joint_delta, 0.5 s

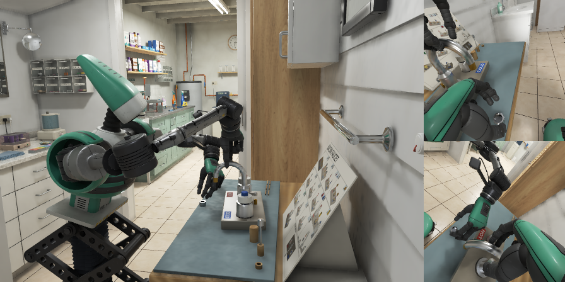R joints 116 31 -79 82 122 -80 -41, 527 -17 195, 0 -1 -100, -9 100 -1, 37, tips 15 21 124, 23 73 125, 7 73 125, -10 41 66, -21 39 60. L joints 91 61 -76 123 104 -54 10, 421 45 60, -31 -27 -91, -59 80 -4, 43, tips 15 -18 124, 24 -76 125, 6 -76 125, -10 -40 66, -21 -39 59. Torso joints 144. Base. Camera 713 -1161 470, -20 96 -17, 98 20 -2

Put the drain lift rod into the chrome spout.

R534527499490495497552494t499502500i500498500m500498501r500500500l500500500 L500498499499498500501501t501500500i500501500m500499500r500500500l500500500 B500500500
